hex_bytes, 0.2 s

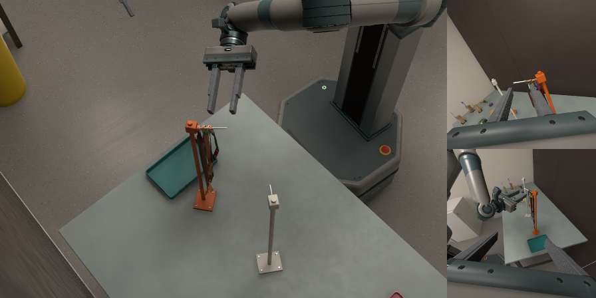R -241 1171 1123, 46 61 -64, -89 27 -38, 128. L -59 1226 806, -16 16 -97, -94 26 20, 47. Camera 2474, -4 87 49, 100 5 0

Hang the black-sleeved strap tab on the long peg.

7FA7FC7F88008008000007D475461E7F98177F8880
